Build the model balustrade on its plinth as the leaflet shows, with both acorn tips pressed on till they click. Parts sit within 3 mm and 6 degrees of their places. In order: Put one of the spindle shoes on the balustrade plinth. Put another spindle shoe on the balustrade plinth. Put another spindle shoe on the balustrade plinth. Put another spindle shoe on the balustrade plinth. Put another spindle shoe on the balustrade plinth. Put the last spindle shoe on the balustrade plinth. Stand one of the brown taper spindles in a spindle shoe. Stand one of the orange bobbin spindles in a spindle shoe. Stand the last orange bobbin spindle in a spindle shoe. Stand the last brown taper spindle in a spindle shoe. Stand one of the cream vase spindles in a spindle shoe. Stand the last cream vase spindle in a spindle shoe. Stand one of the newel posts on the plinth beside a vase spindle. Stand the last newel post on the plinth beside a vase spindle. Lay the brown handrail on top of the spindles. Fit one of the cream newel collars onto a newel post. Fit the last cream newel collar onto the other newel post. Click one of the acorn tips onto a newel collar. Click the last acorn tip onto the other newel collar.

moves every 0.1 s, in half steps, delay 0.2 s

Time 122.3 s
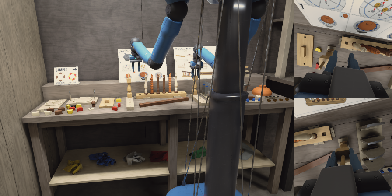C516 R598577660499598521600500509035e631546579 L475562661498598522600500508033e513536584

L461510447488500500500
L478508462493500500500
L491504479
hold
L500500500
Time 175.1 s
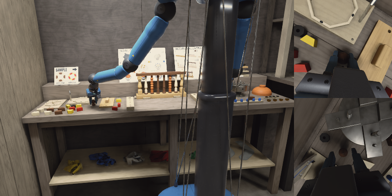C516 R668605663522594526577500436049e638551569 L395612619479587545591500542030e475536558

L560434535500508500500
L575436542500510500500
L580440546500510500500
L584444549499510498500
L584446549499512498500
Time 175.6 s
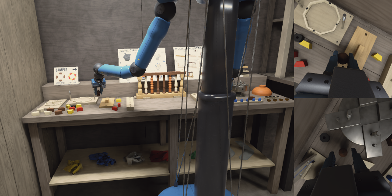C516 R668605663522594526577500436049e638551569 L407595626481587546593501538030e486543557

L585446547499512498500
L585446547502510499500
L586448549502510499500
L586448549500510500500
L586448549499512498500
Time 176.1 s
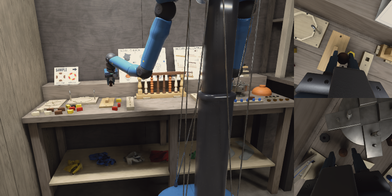C516 R668605663522594526577500436049e638551569 L430580639485587547596501529030e496546559

L586450549501512497500
L586450549502510499500
L586450549500510500500
L586452549500510500500
L588456548502510499500
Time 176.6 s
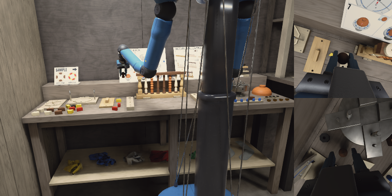C516 R668605663522594526577500436049e638551569 L454566653490587549598500519030e502546564

L587464546502510499500
L581472545500510500500
L564486537
L544496524502504499500
L522500512
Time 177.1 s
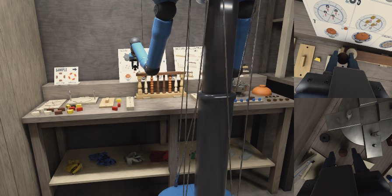C516 R668605663522594526577500436049e638551569 L477555666494587549599501510030e507544573

hold
hold
hold
L500500500
L500504500
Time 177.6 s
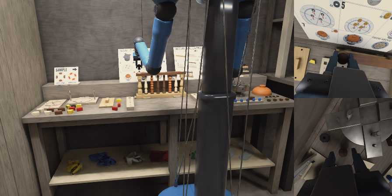C516 R668605663522594526577500436049e638551569 L483554669496586550600500509030e509543574

L500508500497498499500
L500508500
L500508500500500500500
L499510498
L499510498
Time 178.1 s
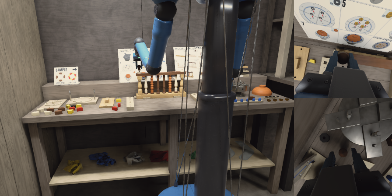C516 R668605663522594526577500436049e638551569 L483556669495587549600500509030e509543575

hold
hold
hold
L500504500
L500510500
L500514500
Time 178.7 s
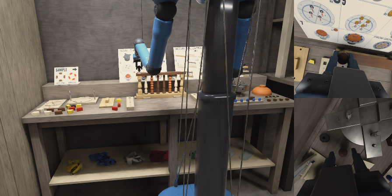C516 R668605663522594526577500436049e638551569 L483557669496587550600500509030e510544574

L499516498
L499520498
L500520500
L500522500
L500522500
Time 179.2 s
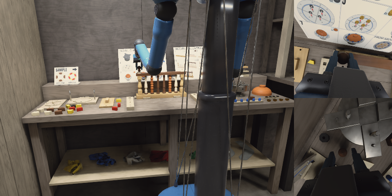C516 R668604662522594526577500436049e638550569 L483558669495586551600500509030e510544573

L500522500
L499520498
L499522498
hold
hold
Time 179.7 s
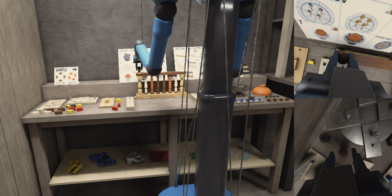C516 R668604662522594526577500436049e638550569 L483559669495586551600500509030e510544573

L498506501497500499500
L499508498494500499513
hold
hold
hold
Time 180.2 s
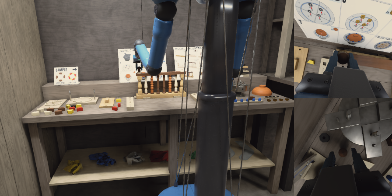C516 R668605663522594526577500436049e638551569 L483559669495587550600500509030e510544573

hold
hold
hold
hold
hold
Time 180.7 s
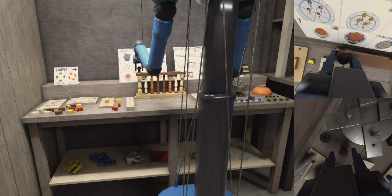C516 R668605663522594526577500436049e638551569 L483560669496587549600500509043e510544573

hold
R501514502 L500486500
R500530504 L500472500
R499538503 L501462497
R501538502 L503462491
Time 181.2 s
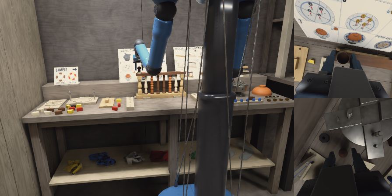C516 R668607663522594526577500436049e638550570 L483558669496587549600500509043e510544573

R500534500 L509470473
R499526498501500502460 L512486456
R501514497501500502460 L513510446502500499500
R502504499502500499460 L513530446
R499502498500500500460 L512534459501502502500
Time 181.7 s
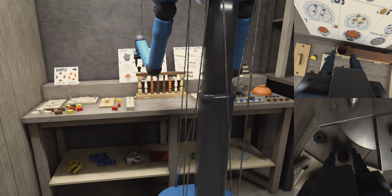C516 R668616664521594526577500436048e638550571 L485551662495587549600500509043e510545572

R499502498500500500469 L507528474
L502516489500500500500
L501506497
hold
hold
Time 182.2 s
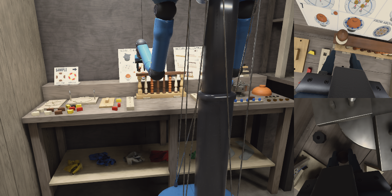C516 R668616663522594527577500436030e638550570 L487558654496586550600500509043e514550561

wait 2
R500484500
R498468501
R494452502500498500500
R487444501498496501500
R463438505498490501500
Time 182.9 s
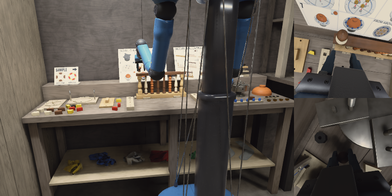C516 R668613663522594527577500436030e638550570 L487558654496586550600500509043e514550561

R438434511498484501500
R422436512497480499500
R414438515497478499500
R412442514498478501500
R410444515499478503500
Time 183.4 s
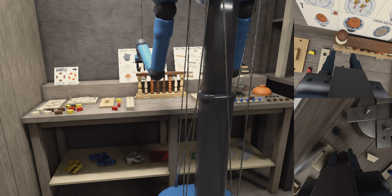C516 R656596665518594528584500445030e635550570 L487558654496586550600500509043e514550561

R409448513498476501500
R409448513498476501500
R409446513499478503500
R409448513499478503500
R409448513500478500500
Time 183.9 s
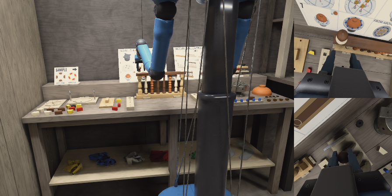C516 R631581669512595530594500465030e629549575 L487558654496586550600500509043e514550561

R409448513500478500500
R407448515501478502500
R407450515501476502500
R408452512500476500500
R408452512503478501500
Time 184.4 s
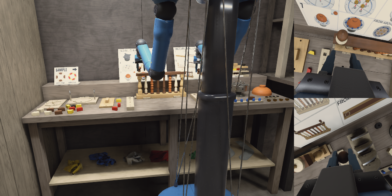C516 R605566673505595532599500485030e621544584 L487558654496586550600500509043e514550561

R408460512503480501500
R412470511503482501500
R429484508503486501500
R453496504
R478502502500498500500
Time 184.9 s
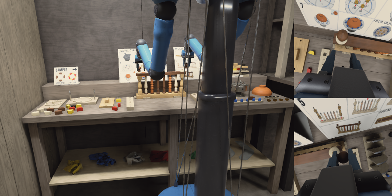C516 R580555676498594534600500505030e610537592 L487558654496586550600500509043e514550561

hold
hold
hold
hold
R500502500501498502500
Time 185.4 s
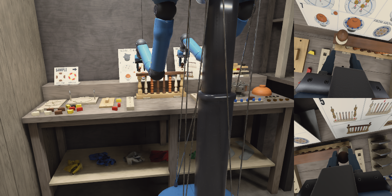C516 R574555677497594534600500508030e607536593 L487558654496586550600500509043e514550561

R501508502
R502510503
R503508501
R502508499
R500508500
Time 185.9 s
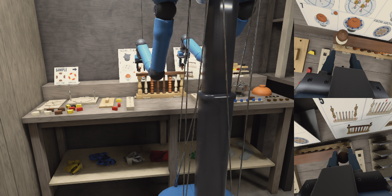C516 R574556677496594535600501509030e607536592 L487558654496586550600500509043e514550561

R500506500
hold
hold
R502506499
R502512499
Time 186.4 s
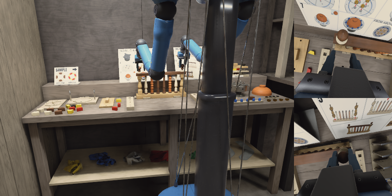C516 R574557677496594535600501509030e608536592 L487558654496586550600500509043e514550561

R502516499
R502518499
R502520499
R502520499
R502522499
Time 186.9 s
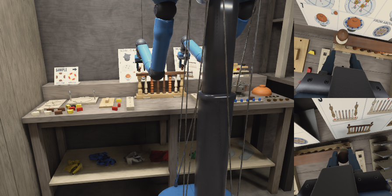C516 R574558677496593536600501509030e608537592 L487558654496586550600500509043e514550561

R501520502
R502518499
R502520499
R502522499
hold
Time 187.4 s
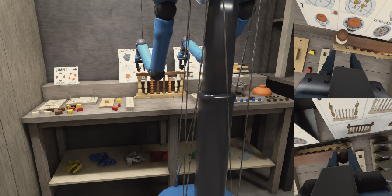C516 R574559677496593536600501509030e608537591 L487558654496586550600500509043e514550561

hold
R501504502497500499500
R502506499496500500513
R502506499497500499500
hold
hold
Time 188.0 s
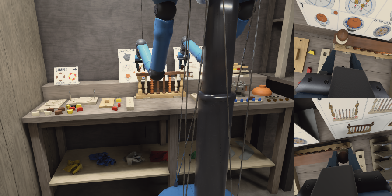C516 R574559678496594535600501509030e608537591 L487558654496586550600500509043e514550561

hold
hold
hold
hold
R500482500 L501500480
R499466498 L503500460
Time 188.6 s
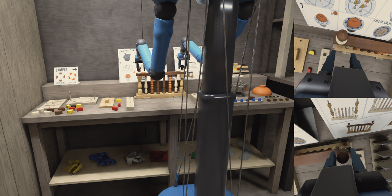C516 R574560677496594534600501509043e608537591 L487558654496586550600500509043e514550561

R502458489 L506500435
R503460475500500500540 L507500415
R506474446500500500540 L508498405
R510496420500500500540 L509500406
R512520407499500498540 L507500426
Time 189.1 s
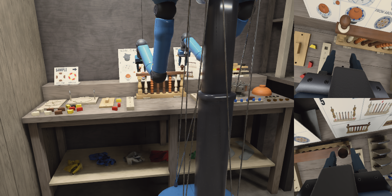C516 R574552675496594534600501509043e607536592 L488558641495586550600500509043e517553551

R512540404499500498537 L506500451
R511552410 L502500477
R511554421 L501502494
R509542440
R506528458
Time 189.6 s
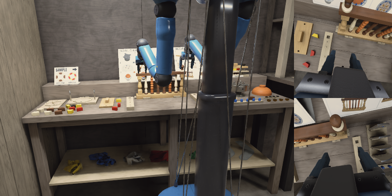C516 R577558651497594535600500509083e613547574 L490558624496586550600500509043e522555537

R502514477
hold
hold
hold
hold
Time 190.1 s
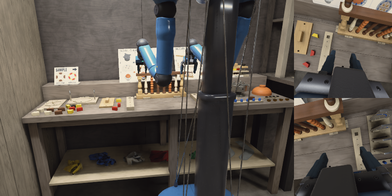C516 R579565641497594534600500509094e618551564 L490558624496586550600500509043e522555537

R500500500
hold
hold
hold
hold
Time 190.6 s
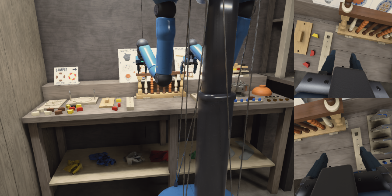C516 R579565641497594534600500509094e618551564 L490558624496586550600500509043e522555537

hold
hold
hold
hold
hold
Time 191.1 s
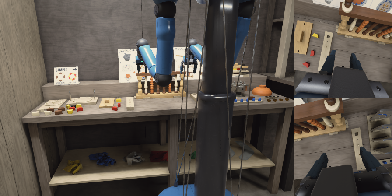C516 R579565641497594534600500509094e618551564 L490558624496586550600500509043e522555537

done
